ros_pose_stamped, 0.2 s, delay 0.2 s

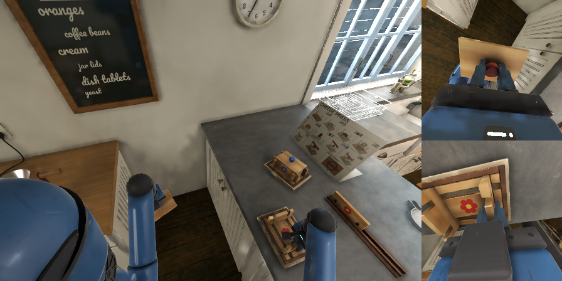R 460 -198 58, 1 0 -100, -76 -64 0, 15. L 361 378 144, 20 11 -97, 85 -51 11, 29. Base. Head 22 42. Camera 108 32 833, 69 28 -67, 37 -93 0
right_pose: {position: {x: 0.4597, y: -0.1982, z: 0.0584}, orientation: {x: -0.907, y: 0.422, z: -0.003, w: 0.000}}
right_gripper: {position: 0.0154}
left_pose: {position: {x: 0.3607, y: 0.3781, z: 0.1439}, orientation: {x: 0.862, y: 0.495, z: 0.113, w: 0.000}}
left_gripper: {position: 0.0289}
base: {forward: 0.0000, left: 0.0000, turn_left: 0.000}
head: {pan: 0.384, tilt: 0.733}

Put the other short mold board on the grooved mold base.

right_pose: {position: {x: 0.4597, y: -0.1980, z: 0.0494}, orientation: {x: -0.907, y: 0.422, z: -0.002, w: 0.001}}
right_gripper: {position: 0.0004}
left_pose: {position: {x: 0.3605, y: 0.3778, z: 0.1444}, orientation: {x: 0.862, y: 0.495, z: 0.114, w: 0.000}}
left_gripper: {position: 0.0000}
base: {forward: -0.0001, left: 0.0000, turn_left: 0.000}
